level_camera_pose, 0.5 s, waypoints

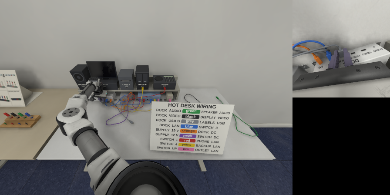R -386 601 608, -14 97 19, -99 -14 0, 16. Base. Head 0 43. Camera 629, 0 68 73, 100 0 0
R403650402486597519401486500016 B500500500 E500500

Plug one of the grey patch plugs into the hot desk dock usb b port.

R404650402485597520401485500000 B501500500
